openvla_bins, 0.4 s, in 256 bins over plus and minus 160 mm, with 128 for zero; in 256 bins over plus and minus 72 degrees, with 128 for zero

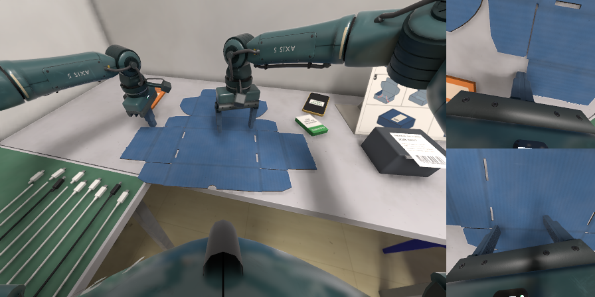R 38 -70 525, -1 72 70, -98 14 -15, 90. L -244 -88 583, 1 62 79, -14 78 -61, 0. Base. Head 0 45. Camera 363, 0 -71 -71

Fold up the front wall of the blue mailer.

128 128 128 128 128 128 209 131 121 117 128 128 128 1 128 128 128 128 128
